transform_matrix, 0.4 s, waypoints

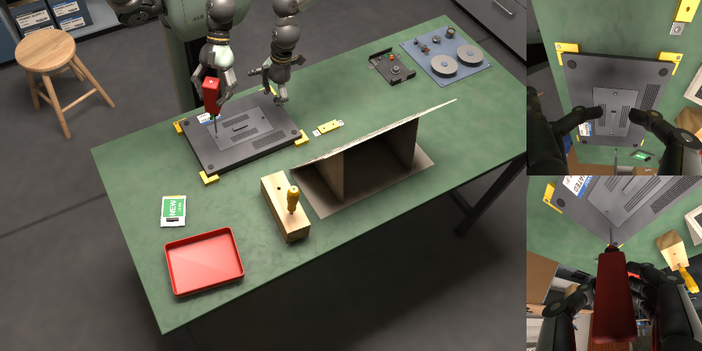R 457 -149 239, 40 -35 -85, 66 75 0, 36, tips 0 -28 144, 23 25 146, 0 25 146, -23 23 146. L 439 48 124, -1 -16 -99, 100 0 -1, 33, tips 0 28 128, 23 -103 129, 0 -22 131, -23 -103 129. Base. Camera 1273 -429 1183, -47 25 -85, 47 89 1
right matrix: -0.635 0.663 0.397 0.457 0.561 0.749 -0.352 -0.149 -0.531 -0.001 -0.848 0.239; gripper: 0.036; thumb: 0.000 -0.028 0.144; index: 0.023 0.025 0.146; middle: 0.000 0.025 0.146; ring: -0.023 0.023 0.146
left matrix: -0.004 1.000 -0.009 0.439 0.987 0.002 -0.162 0.048 -0.162 -0.010 -0.987 0.124; gripper: 0.033; thumb: 0.000 0.028 0.128; index: 0.023 -0.103 0.129; middle: 0.000 -0.022 0.131; ring: -0.023 -0.103 0.129
base: 0.000 0.000 0.000

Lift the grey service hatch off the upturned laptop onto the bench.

right matrix: -0.816 0.280 0.505 0.547 0.237 0.960 -0.150 -0.175 -0.527 -0.003 -0.850 0.251; gripper: 0.021; thumb: 0.000 -0.006 0.137; index: 0.023 0.012 0.143; middle: 0.000 0.012 0.143; ring: -0.023 0.013 0.143
left matrix: -0.003 1.000 -0.010 0.438 1.000 0.003 -0.024 -0.044 -0.024 -0.010 -1.000 0.108; gripper: 0.020; thumb: 0.000 0.020 0.127; index: 0.023 -0.100 0.132; middle: 0.000 -0.014 0.127; ring: -0.023 -0.100 0.132
